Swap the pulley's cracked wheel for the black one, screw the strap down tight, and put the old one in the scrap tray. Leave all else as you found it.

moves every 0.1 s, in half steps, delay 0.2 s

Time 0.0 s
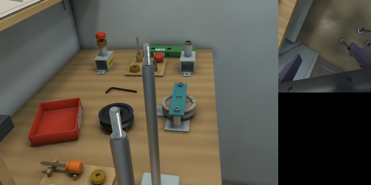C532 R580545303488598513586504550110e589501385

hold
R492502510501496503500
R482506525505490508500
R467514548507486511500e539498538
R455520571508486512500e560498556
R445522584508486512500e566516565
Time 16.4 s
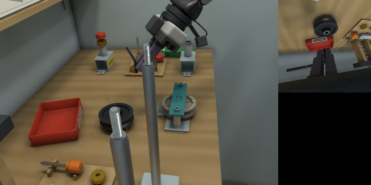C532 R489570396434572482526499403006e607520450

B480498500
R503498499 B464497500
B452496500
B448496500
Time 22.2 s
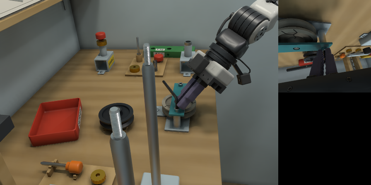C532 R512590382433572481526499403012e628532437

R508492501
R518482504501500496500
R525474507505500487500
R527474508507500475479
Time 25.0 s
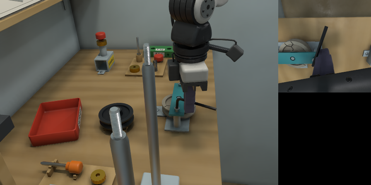C532 R517588373500600501501501400000e591507423

R423500553501516498500
R406500512501516498500e426516468
R415500460500514500500e419510459
R442500425502514501500e429500457
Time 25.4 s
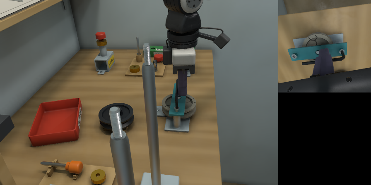C532 R513587391500600500488500401000e594510426

R489498409502514501500e458490470
R531498411502514501500e490482488
R572498444499514502500e530472511
R592500481497516501500
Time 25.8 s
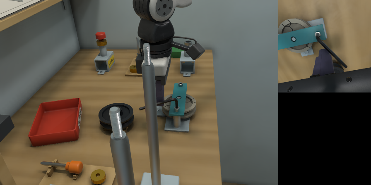C532 R501587379501600500478500402000e580510418

R588500533498516499500
R564500569498514499500
R519500592501514498500e556498527
R475500591501514498500e517508511
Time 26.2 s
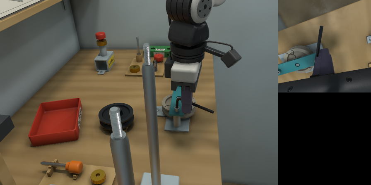C532 R517587374499600500468500405000e590505422

R431500564501514498500e469514491
R408502524500514500500e437518474
R410500473500514500500
R433498434502516501500
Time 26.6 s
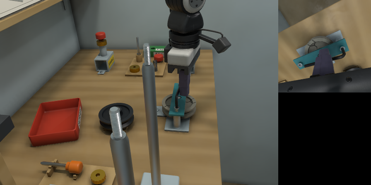C532 R514587391500600500459500409000e595507425

R476498410502516501500
R520498407500514500500e480480480
R563500434499514502500e518470503
R590500469500514500500e553486530
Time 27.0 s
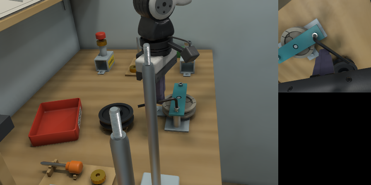C532 R501587380501600500449501414000e581509418

R593500520500514500500e577510550
R573498561498514499500e584510548
R529500588498516499500
R485500593500516500500
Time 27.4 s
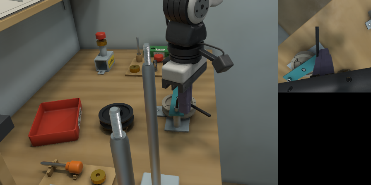C532 R516587373500600501441500419000e589507422

R439502571501514498500
R413500538501514498500e444518479
R407500485500514500500e420510462
R420500451502514501500
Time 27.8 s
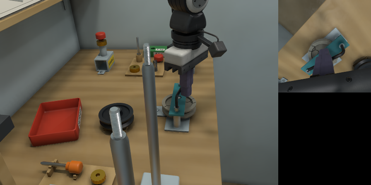C532 R515587390500600500432500426000e596509426

R453500455
R482500480
hold
R501500498499500502500
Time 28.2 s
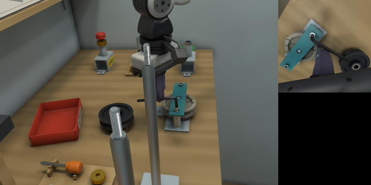C532 R500587385501600500426501433000e582511419

hold
hold
hold
R511500459500506500500
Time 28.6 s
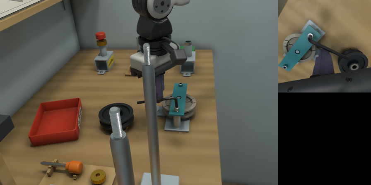C532 R500587384500600500426500433000e582511419

R527500422500512500500e490484488
R557498421500514500500e508472496
R584498458500514500500e541470517
R593498509498516499500e568476534
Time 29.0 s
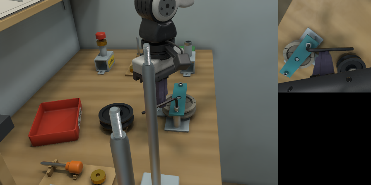C532 R502587377500600500423500436000e581510418

R581500551498516499500e582484539
R542500582499514497500
R499500594501514498500
R451502580501514498500
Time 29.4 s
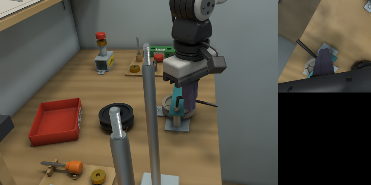C532 R519587376499600500417500444000e592505423

R418502549500516500500e454518485
R406502499500516500500e425512466
R416500456502514501500
R451500420502514501500
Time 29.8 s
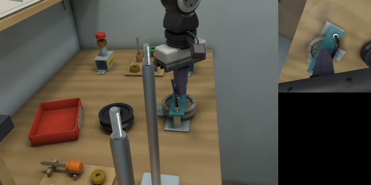C532 R512587391500600500412500453000e593508425

R494500406500514500500
R543498418e500478494
R578498446e534470513
R594498494e565478533
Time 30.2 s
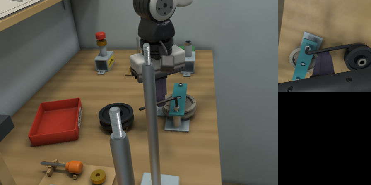C532 R501587378501600500407501463000e580509418

R587500536e582510550
R554500573e578524548
R519502586
R481502580
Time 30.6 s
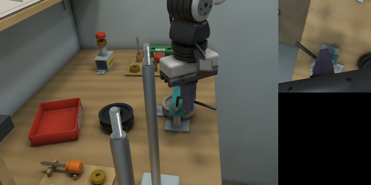C532 R518587375500600500407500464000e591506423

R456500561500500500500
R444500537
R446500518e461504484
R452500502e460500481
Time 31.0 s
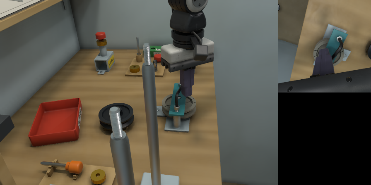C532 R517587390500600499407500464000e597511427

R462500494e469506486
R473500492e476506489
R481500493
hold
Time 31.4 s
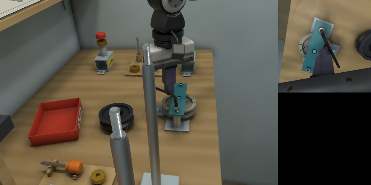C532 R507587392500600500407500464000e590512424

R497500497
hold
hold
R506498502
R511492506
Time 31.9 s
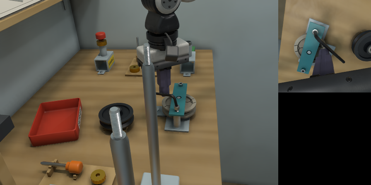C532 R504587391500600500407500464000e587512423

R509482505
R502472501500498500526
R500474496497486497500
R498480493493472491500
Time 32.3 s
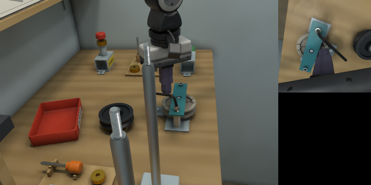C532 R506585392500600500407500464000e589512424

R496490488491466490500
R495496483490464492500e479512492
R495500483490464492500e481514493
R497502484488464491500e481518493
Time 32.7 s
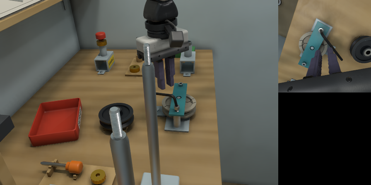C532 R505581390505600496414502449022e587512423

R497508486488464493500e481522493
R499514491488468493500e485522494
R500520496493478495500
R501526498
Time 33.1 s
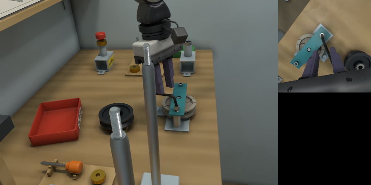C532 R505581387512599490430501429026e583516421

R500518500
R500508500
hold
R500500500500500500474
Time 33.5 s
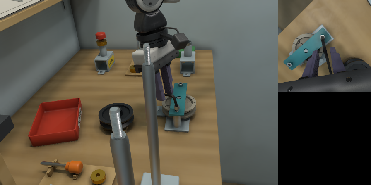C532 R505586386515598488437500422026e582519421

R500500500
hold
hold
hold
